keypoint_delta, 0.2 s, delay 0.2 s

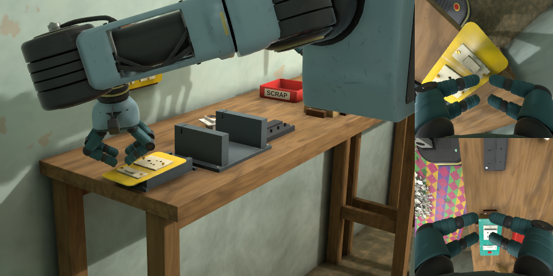R 265 290 1483, 0 100 0, -79 0 62, 14, tips 19 -15 109, 19 15 109, -19 15 109, -19 -15 110. L -155 402 1090, 7 99 14, -99 8 -9, 12, tips 19 15 109, 19 -14 109, -19 -14 109, -19 14 109. Base. Camera 434, 0 31 95, 100 0 0

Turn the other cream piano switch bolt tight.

R500500500496500503503500497t500500500i500500500m500500500r500500500 L501500497482500456450502516t500500500i500500500m500500500r500500500 B500500500
